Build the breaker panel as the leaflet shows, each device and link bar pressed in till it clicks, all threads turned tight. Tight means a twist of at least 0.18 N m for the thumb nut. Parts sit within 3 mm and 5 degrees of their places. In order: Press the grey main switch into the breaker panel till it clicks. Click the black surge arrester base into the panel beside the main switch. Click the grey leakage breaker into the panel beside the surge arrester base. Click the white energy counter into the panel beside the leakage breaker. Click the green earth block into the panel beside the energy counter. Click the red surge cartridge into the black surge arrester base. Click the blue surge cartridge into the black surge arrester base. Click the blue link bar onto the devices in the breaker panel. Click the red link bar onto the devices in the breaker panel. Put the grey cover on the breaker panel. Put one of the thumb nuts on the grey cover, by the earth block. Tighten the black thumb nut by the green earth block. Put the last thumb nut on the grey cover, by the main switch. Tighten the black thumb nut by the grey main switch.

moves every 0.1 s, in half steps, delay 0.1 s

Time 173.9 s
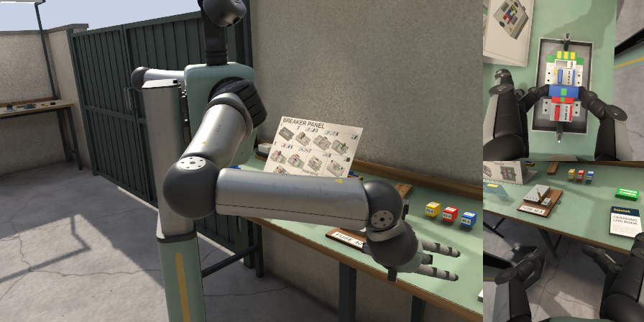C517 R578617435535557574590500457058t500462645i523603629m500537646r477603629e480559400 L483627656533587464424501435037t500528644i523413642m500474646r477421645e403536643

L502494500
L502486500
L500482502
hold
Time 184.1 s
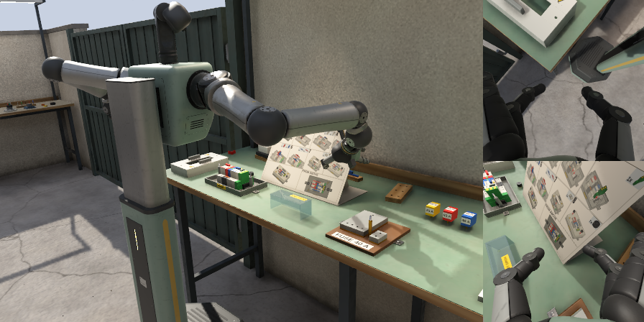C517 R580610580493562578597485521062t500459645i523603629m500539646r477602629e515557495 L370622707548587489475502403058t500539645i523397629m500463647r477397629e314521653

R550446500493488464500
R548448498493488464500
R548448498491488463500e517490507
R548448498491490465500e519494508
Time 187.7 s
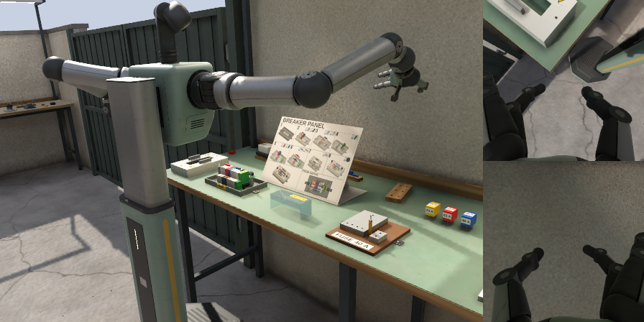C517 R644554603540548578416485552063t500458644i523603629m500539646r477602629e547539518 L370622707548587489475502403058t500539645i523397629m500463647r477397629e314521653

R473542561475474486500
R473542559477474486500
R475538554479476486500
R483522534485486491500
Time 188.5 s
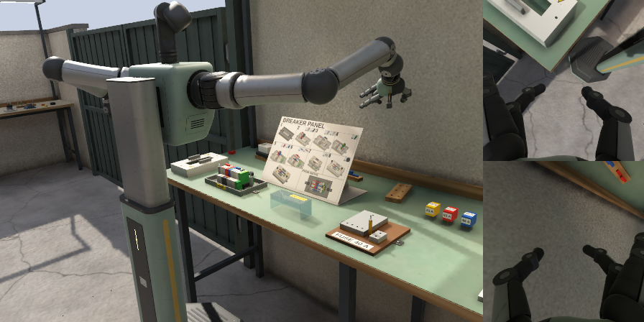C517 R637566619529561574406507532063t500458644i523603629m500539646r477602629e554539527 L370622707548587489474502403058t500539645i523397629m500463647r477397629e314521653

hold
R500498500
R500498500
hold
hold
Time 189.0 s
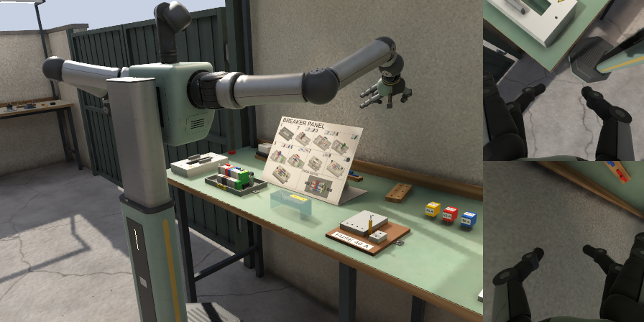C517 R637566619529561574406507532063t500458644i523603629m500539646r477602629e554539527 L370622707548587489475502403058t500539645i523397629m500463647r477397629e314521653

R488516525489488493500e507490515
R476534550479478488500
R473540563477474484500
R471544563475474484500
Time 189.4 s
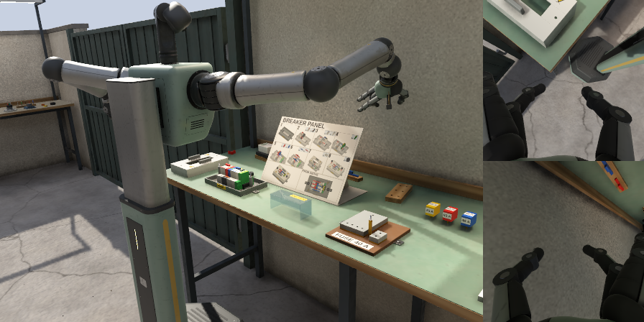C517 R635569624526565572404513524063t500458644i523603629m500539646r477602629e556537531 L370622706548587489475502403058t500539645i523397629m500463647r477397629e314521652

R471544561475474486500
R471542559477474486500
R473542559477474484500
R473540559477474484500
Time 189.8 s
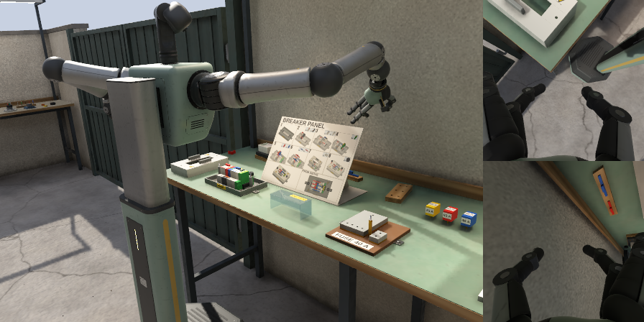C517 R629580638521575563404527501063t500458644i523603629m500539646r477602629e561536541 L370622707547587489475502403058t500539645i523397629m500463647r477397629e314521652

R473542557475474486500
R474540550477474486500
R479534538481470488500
R484528521485468489500
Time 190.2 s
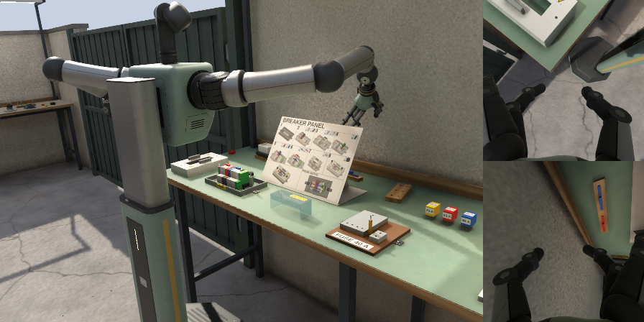C517 R624589650518583553410535476063t500458644i523603629m500539646r477602629e565534554 L370622707547587489475502403058t500539645i523397629m500463647r477397629e314521652

R487524507487466491500
R488522501487464493500
R490520499488464495500
R490520501490464495500
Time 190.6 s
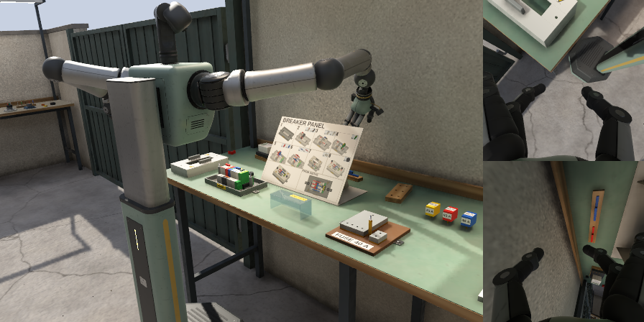C517 R621596653512587548422538450063t500458644i523603629m500539646r477602629e566534561 L370622707548587489475502403058t500539645i523397629m500463647r477397629e314521652

R490520501489464493500
R490520499489464493500
R490520499487464493500e501488536
R490520499487464493500e500484540
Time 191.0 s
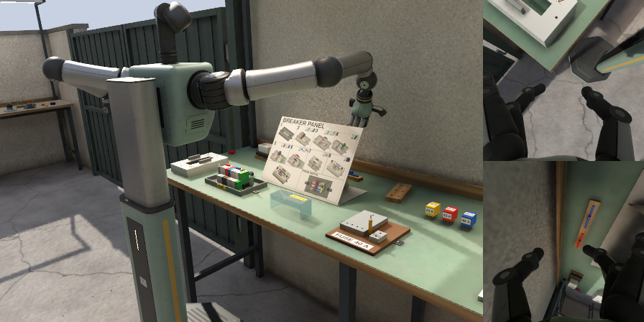C517 R619600654504590543438536431063t500458644i523603629m500539646r477602629e566532568 L370622707548587489475502403058t500539645i523397629m500463647r477397629e314521652

R490520501489464493500
R490520501489464493500
R490520501489464493500
R490520501487464493500
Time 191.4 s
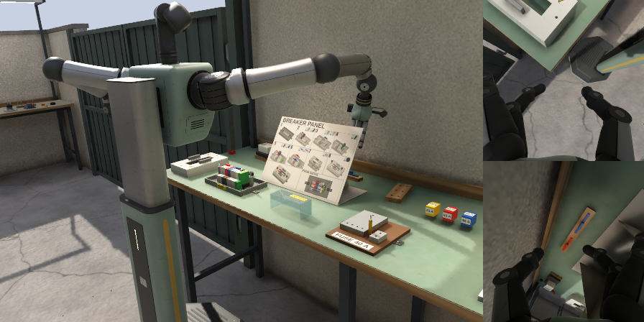C517 R617605654498594534464531412063t500458644i523603629m500539646r477602629e566530576 L370622707548587489475502403058t500539645i523397629m500463647r477397629e314521652

R490522499487464493500
R488520499489464493500
R488520499489466493500
R490520499489466493500
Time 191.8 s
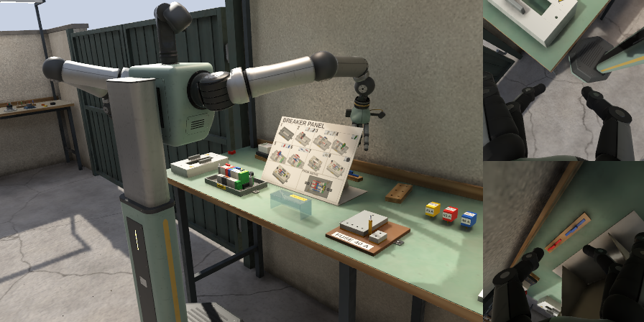C517 R615611654495597525492524403063t500458644i523603629m500539646r477602629e566529584 L370622707548587489475502403058t500539645i523397629m500463647r477397629e314521652

R490522501487464493500
R490522501487464493500
R488522501487464493500
R488520499490464495500
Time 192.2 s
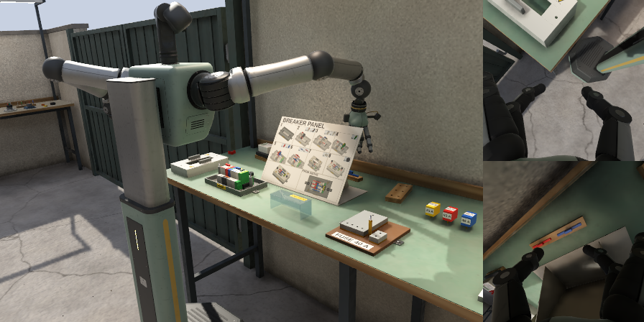C517 R613616654495599515519515403063t500458644i523603629m500539646r477602629e564529592 L370622707548587489475502403058t500539645i523397629m500463647r477397629e314521652

R488520499490464495500
R490522499489464493500
R490530499489466493500
R490538499489470493500
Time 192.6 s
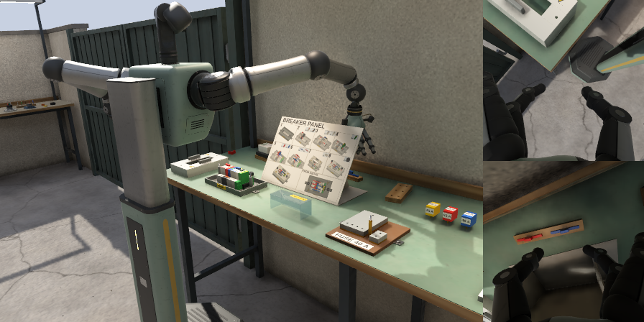C517 R611620654496600506542507410063t500458644i523603629m500539646r477602629e563529598 L370622707548587489475502403058t500539645i523397629m500463647r477397629e314521652

R494542499494480497500
R496538498498492498500
R500524496
hold
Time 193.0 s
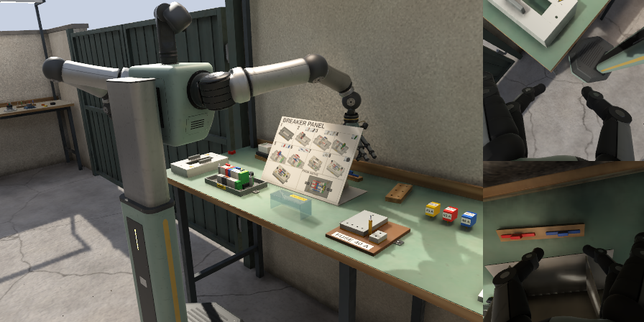C517 R609629654500600500558500419063t500458644i523603629m500539646r477602629e562532601 L370622707548587489475502403058t500539645i523397629m500463647r477397629e314521652

hold
hold
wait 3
R500500496
R499500494
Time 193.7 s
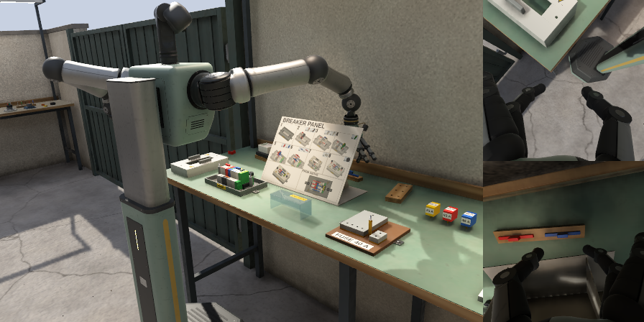C517 R609630654500600500558500419063t500458644i523603629m500539646r477602629e562533601 L370622707548587489475502403058t500539645i523397629m500463647r477397629e314521652

hold
hold
hold
R500520502t500503500m500497500
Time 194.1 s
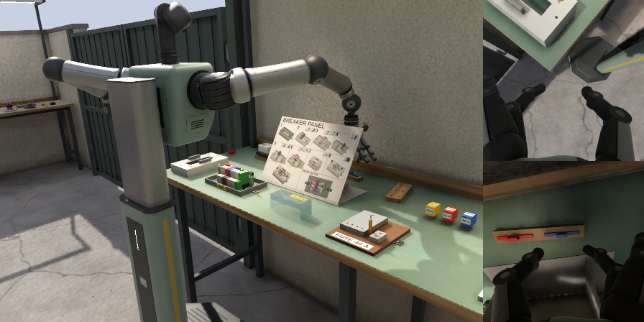C517 R609631654500600500558500419063t500458644i523603629m500539646r477602629e562533601 L370622707548587489475502403058t500539645i523397629m500463647r477397629e314521652

R502540504t500507500m500493500
R502550502t500510500m500490500
R502548502m500494500
R500540500t500509499i500497502m500487498r500499501
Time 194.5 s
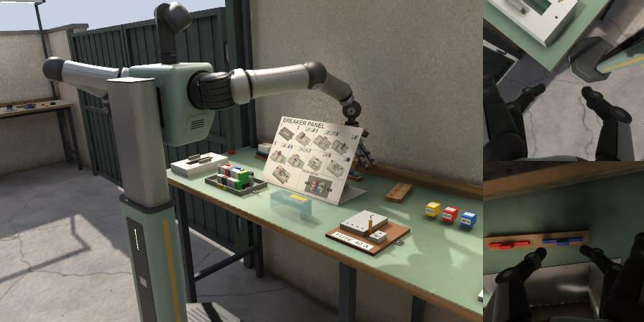C517 R610638655500600500558500419053t500463645i523603629m500534646r477602629e562538604 L370622707548587489475502403058t500539645i523397629m500463647r477397629e314521652

R498528498502500500500t500500501i500499500m500499500r500500499
R498516496t500502501m500498501
R500506498t500504500i500502499m500498501r500501499
R500506498t500508500m500493500
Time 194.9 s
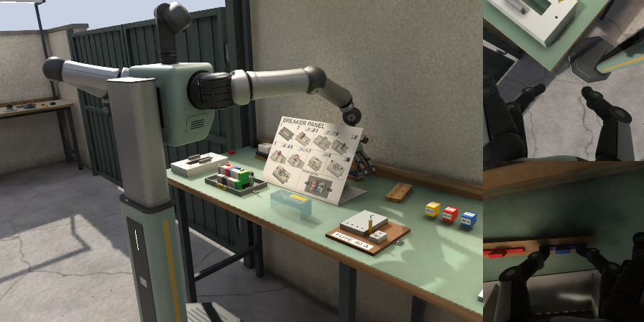C517 R610644655500600500558500419042t500468645i523601630m500528646r477600631e561542605 L370622707548587489474502403058t500539645i523397629m500463647r477397629e314521652

Rt500511500m500489500
Rt500512500m500489500
Rt500507500m500495500
Rt500514495i500498502m500479491r500499500
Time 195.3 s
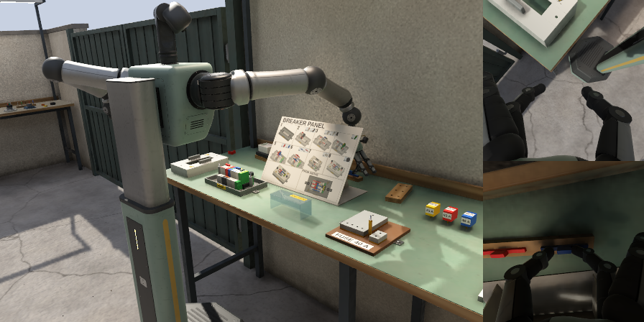C517 R610644655500600501558501419025t500477645i523603629m500520647r477601631e561543605 L370622707548587489475502403058t500539645i523397629m500463647r477397629e314521652

Rt500525488i500495504m500463478r500497503
Rt500531482i500492506m500454467r500494505
Rt500529484i500493506m500456470r500494505
R498500496t500530483i500494505m500455469r500494505
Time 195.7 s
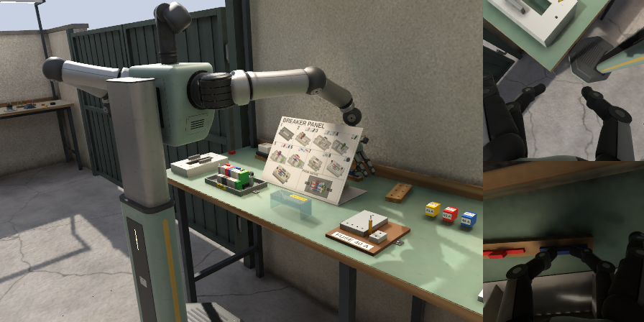C517 R610645655500600501558501419017t500482643i523597634m500516645r477597634e561543605 L370622707548587489475502403058t500539645i523397629m500463647r477397629e314521652

R498474496t500530484i500493505r500494504
R498444498
R496414502i500496503r500497502
R491400507500504502500i500495503r500495503
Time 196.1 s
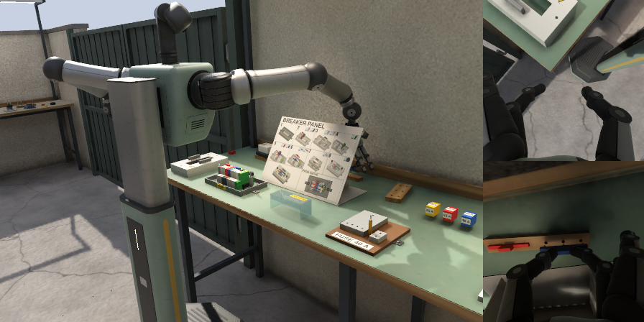C517 R610637655500600500558500419017t500482643i523590639m500517645r477590639e562539604 L370622707548587489474502403058t500539645i523397629m500463647r477397629e314521652

R476402528502512504500
R460422552505520506500i500498501
R448442569507526507500i500498501r500497501
R444454575509530509500i500497501r500497501
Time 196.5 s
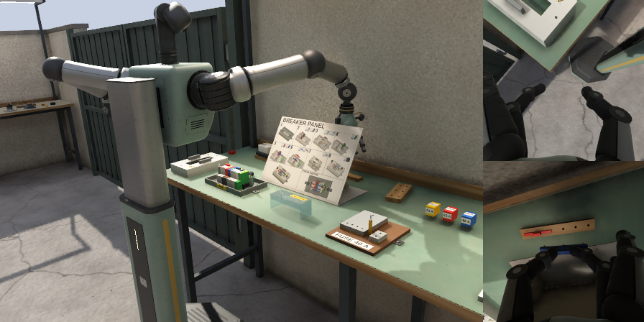C517 R604618663497600503549504413017t500482643i523586642m500517645r477585642e561528604 L370622707548587489475502403058t500539645i523397629m500463647r477397629e314521652

R441460577509530509500
R441460577509530509500i500497502r500496502
R439460580509530509500i500496502r500495502e481484534
R441460577509530509500e481482530
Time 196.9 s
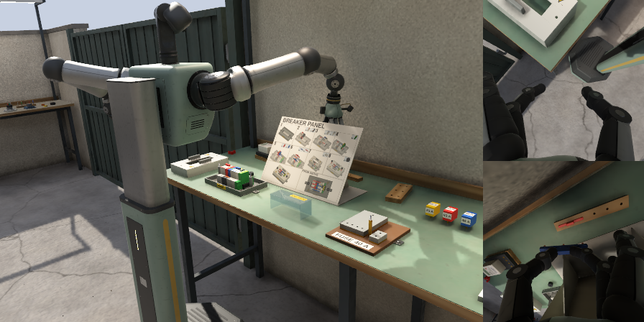C517 R592610679492599510530512405017t500482643i523583643m500517645r477582643e557526610 L370622707548587489474502403058t500539645i523397629m500463647r477397629e314521652

R441458577509530509500i500498501
R441458579511532509500i500499500
R441460577511532509500e479486532
R440460575509530509500
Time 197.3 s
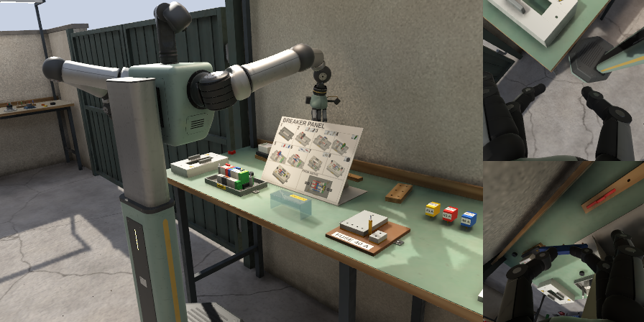C517 R577601699489597520503520402017t500482643i523579645m500517645r477578645e553523617 L370622707548587489475502403058t500539645i523397629m500463647r477397629e314521652

R440458575509530509500i500498501
R440462575509530509500
R439460578511532509500
R438462572509532509500
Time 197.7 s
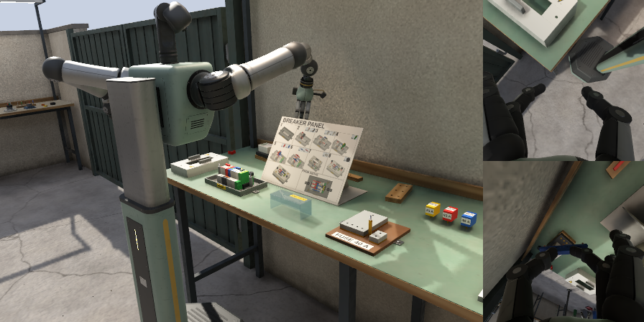C517 R564592717487595528479525406017t500482643i523578645m500517645r477578645e547521625 L370622707548587489475502403058t500539645i523397629m500463647r477397629e314521652

R432472550507534509500
R426486525505534512500
R421500495501536514500
R421510473499536514500
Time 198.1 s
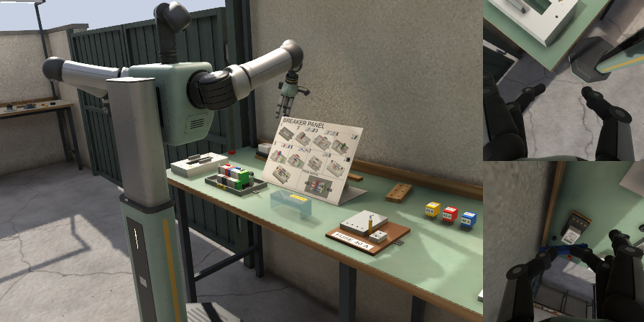C517 R548588726488593535454526415017t500482643i523577646m500517645r477578645e545522628 L370622707548587489475502403058t500539645i523397629m500463647r477397629e314521652

R418514463499536514500
R418514463497536514500e521506470
R414516463497536514500e514502479
R416516463497534514500e511512487
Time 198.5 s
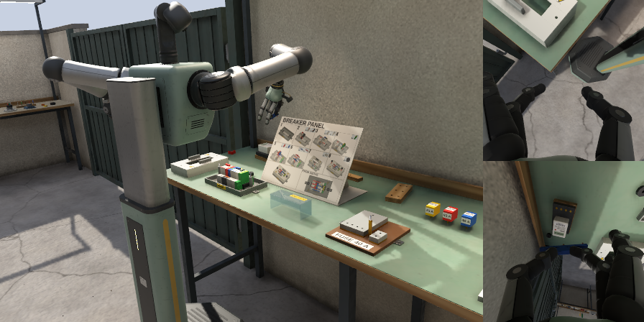C517 R531591719488592537430519431017t500482643i523577646m500517645r477578645e552525620 L370622707548587489475502403058t500539645i523397629m500463647r477397629e314521652

R418518463497534514500e507516493
R418516463495536516500e502502498
R416516463495536516500e498502504
R418516463497536514500e495508510
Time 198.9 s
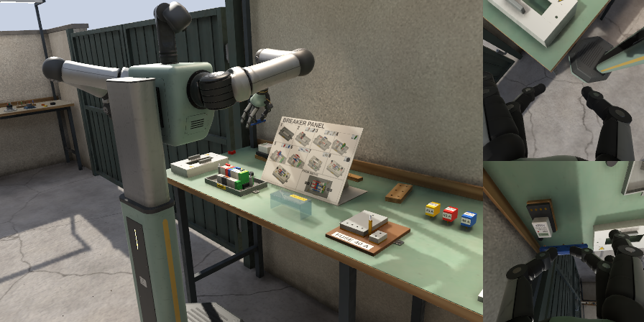C517 R515595713488592538415510449017t500482643i523577646m500517645r477578645e553527618 L370622707548587489475502403058t500539645i523397629m500463647r477397629e314521652

R416518461497536514500
R418516463497534514500
R416514463497536514500e484500525
R416516463497536514500e477484530
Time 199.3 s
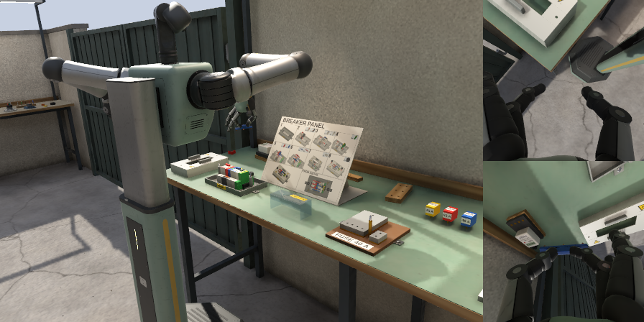C517 R495599704489591539403498476017t500482643i523577646m500517645r477578645e552530621 L370622707548587489475502403058t500539645i523397629m500463647r477397629e314521652

R418516463497536514500e473490534
R418516463495536514500e471500539
R416514463497536516500e459480542
R419516465497536514500e454480546
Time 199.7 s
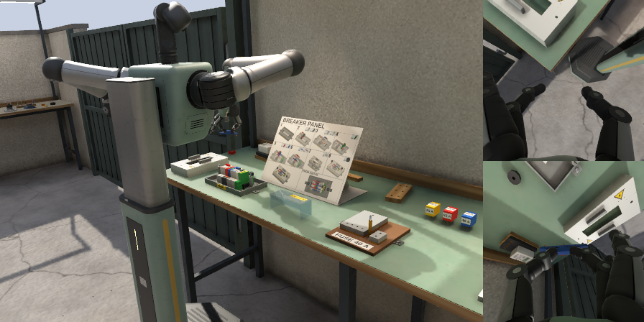C517 R477603697490591539401488503017t500482643i523577646m500517645r477578645e546528628 L370622707548587489475502403058t500539645i523397629m500463647r477397629e314521652

R416516463497536514500e446476549
R420516463497534514500e440474547
R428516460495534512500e440482545
R444518453491536511500e441480539
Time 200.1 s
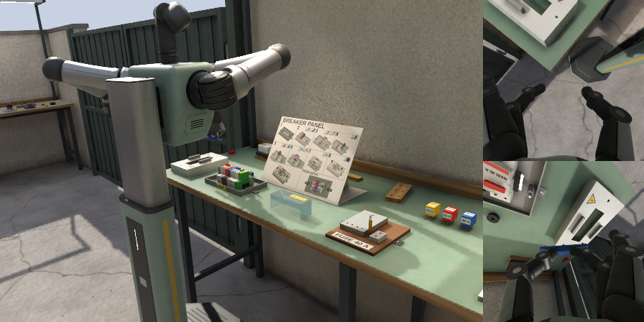C517 R459607689491591540407478529017t500482643i523577646m500517645r477578645e535522638 L370622707548587489475502403058t500539645i523397629m500463647r477397629e314521652

R479520442485534507500e458470520
R514522433480532502500e482474504
R538524426476528498500e499468490
R549526423474526498500e505478486
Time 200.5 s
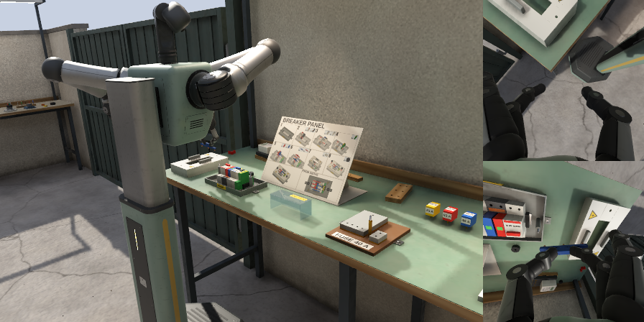C517 R457612676497595530418480554017t500482643i523577646m500516645r477578645e526517643 L370622707548587489475502403058t500539645i523397629m500463647r477397629e314521652

R555526423472526496500e519494484
R551526423472526496500e525510486
R550526425472526496500e527516486
R548526430474524496500e521502484
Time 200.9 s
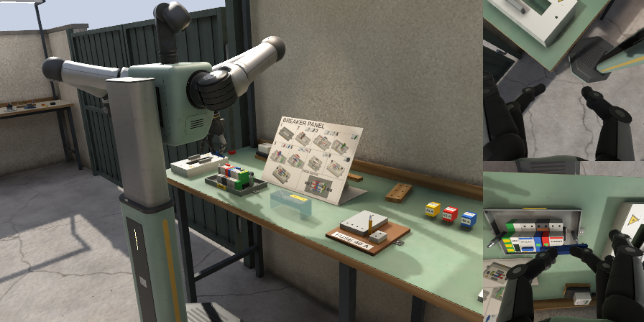C517 R468618659503599510430495571017t500482643i523577646m500516645r477578645e530515640 L370622707548587489475502403058t500539645i523397629m500463647r477397629e314521652

R536522449480518498500e507486487
R523518466488512497500e500490496
R509510483
hold
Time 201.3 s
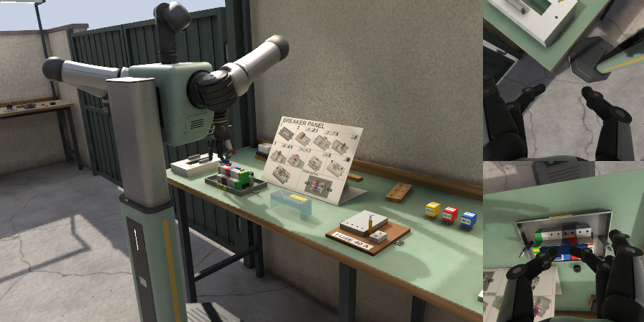C517 R476623650506600496439506579017t500482643i523577646m500516645r477578645e533514637 L370622707548587489475502403058t500539645i523397629m500463647r477397629e314521652

hold
hold
hold
R500506498503496506500
R500518498507492511500
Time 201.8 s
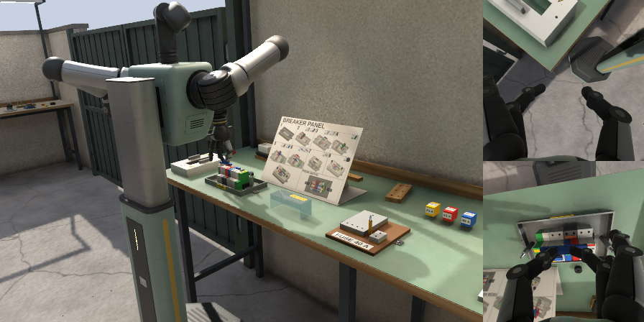C517 R475623650505600496439506579017t500482643i523577646m500516645r477578645e533515637 L370622707548587489475502403058t500539645i523397629m500463647r477397629e314521652

R502532498507492513500
R502542498507492509500
R500540498505496506500
R498530498
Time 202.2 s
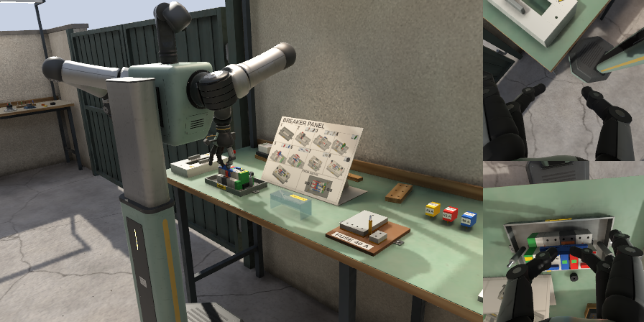C517 R476630650498600501435498576017t500482643i523577646m500516645r477578645e539521634 L370622707548587489475502403058t500539645i523397629m500463647r477397629e314521652

R498518496
hold
hold
Rt500529485m500454468
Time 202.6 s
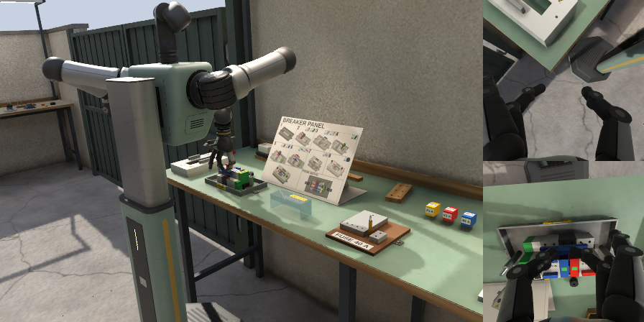C517 R475634650497600501434497575017t500482643i523577646m500516645r477578645e540526635 L370622707548587489475502403058t500539645i523397629m500463647r477397629e314521652

hold
R500498498
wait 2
R500504500500500498500
R500510500500502496500
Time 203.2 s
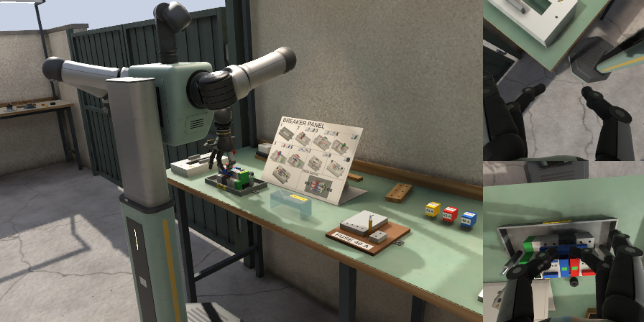C517 R475634650497600501434497576017t500482643i523577646m500516645r477578645e540525635 L370622707548587489475502403058t500539645i523397629m500463647r477397629e314521652

R500512498
R500512498
R500508498500500500500
hold
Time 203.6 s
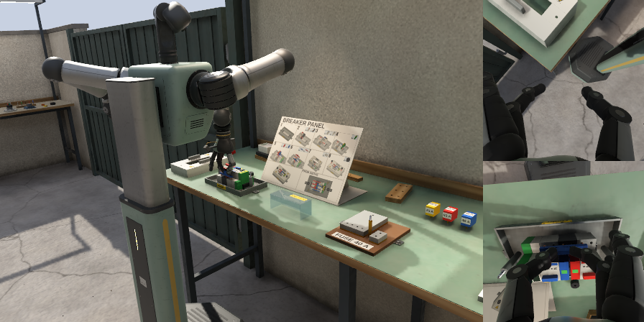C517 R475636650499600501435499576017t500482643i523577646m500516645r477578645e538527637 L370622707548587489475502403058t500539645i523397629m500463647r477397629e314521652

hold
hold
hold
R500502498
R500508498
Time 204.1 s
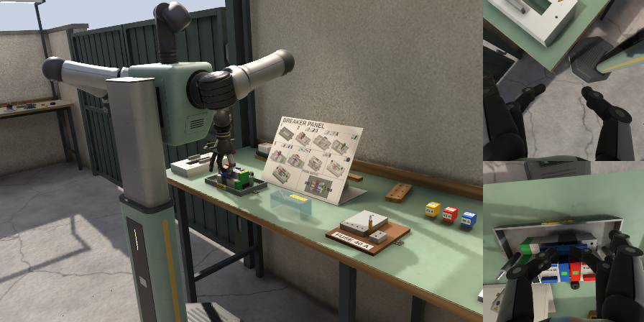C517 R475637650499600501435499576017t500482643i523577646m500516645r477578645e538528637 L370622707548587489475502403058t500539645i523397629m500463647r477397629e314521652

R500512496
R500512496
R500512496
R498516498
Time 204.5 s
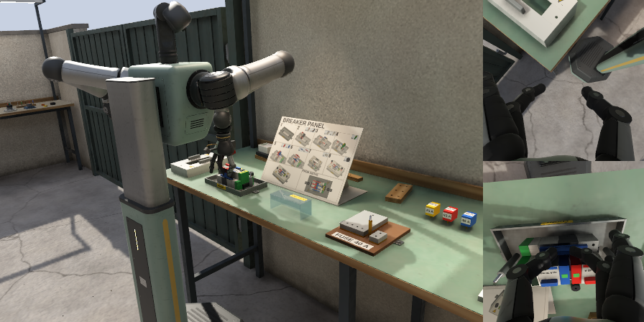C517 R475639650499600501435499576017t500482643i523577646m500516645r477578645e538529638 L370622707548587489475502403058t500539645i523397629m500463647r477397629e314520652

Rt500530484m500455469
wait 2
R500508498
R500502498e502496498
R500496498
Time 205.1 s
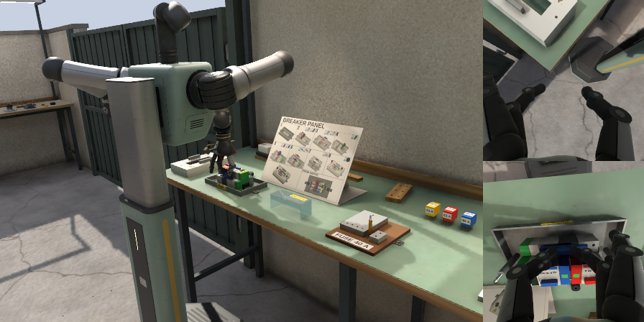C517 R475639650500600500435499576017t500482643i523577646m500516645r477578645e538529638 L370622707548587489475502403058t500539645i523397629m500463647r477397629e314521653

R500490498
hold
hold
hold
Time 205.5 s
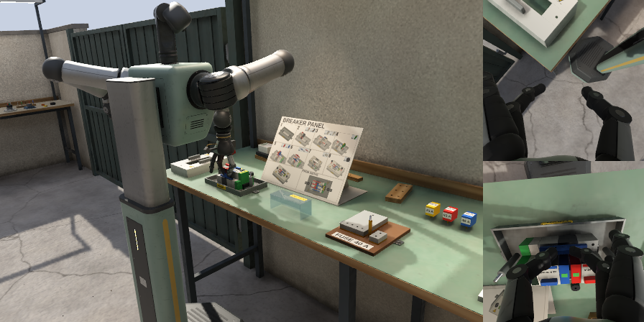C517 R475638650499600501435499576017t500481643i523577646m500516645r477578645e538528637 L370622707548587489475502403058t500539645i523397629m500463647r477397629e314521652

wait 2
R500494498t500517493m500474488
R500496498500502500500t500501500m500499500
R500496498500500500500t500499500m500501500
R500494498
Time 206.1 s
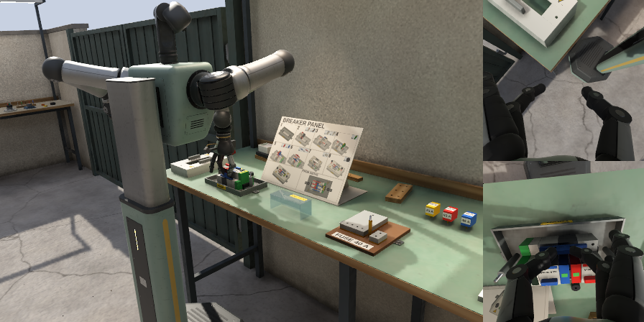C517 R475638650499600501436498577020t500480644i523577646m500517646r477578645e538528637 L370622707548587489475502403058t500539645i523397629m500463647r477397629e314521652

Rt500500499m500500499
R500496498t500500499m500500499
Rt500496500i500502499m500504500r500502499
Rt500492500i500513493m500508500r500512494
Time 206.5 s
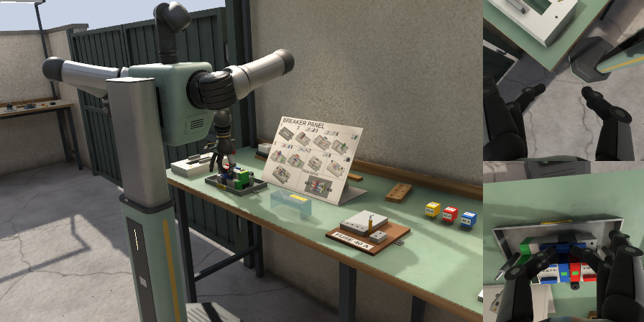C517 R475637651499600501435499576023t500478644i523577646m500518645r477578645e538527637 L370622707548587489475502403058t500539645i523397629m500463647r477397629e314521652

Rt500491501i500514492m500508501r500517491
Rt500495501i500514492
R500494496i500513491m500503501r500513491
R500470498t500496501i500511491m500505501r500508493
